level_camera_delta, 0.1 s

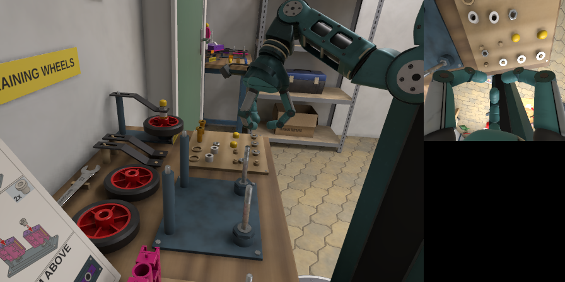R 122 243 589, -1 100 -1, 73 1 69, 30, tips 0 -24 136, 20 11 136, -20 11 137. Base. Camera 329, 2 43 90, 100 -4 0

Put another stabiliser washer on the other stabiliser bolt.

R505534522501500499499t500500500i500500500m500500500 B500500500
